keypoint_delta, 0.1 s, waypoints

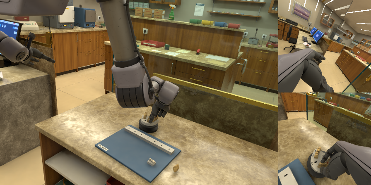R 106 516 892, -32 94 -6, 25 15 96, 0, tips 13 35 124, 21 56 124, 5 45 63, -12 43 56, -28 40 51. L -429 270 976, 54 47 70, 78 3 -63, 96, tips 15 12 123, 26 -105 124, 5 -106 125, -16 -106 122, -40 -102 103. Base. Camera 580, 3 39 92, 100 -9 0

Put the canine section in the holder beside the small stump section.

R500504497501501502499499494t508527489i498478489m500500500r500499500l500500500 L500500498500500500500501500 B499500500
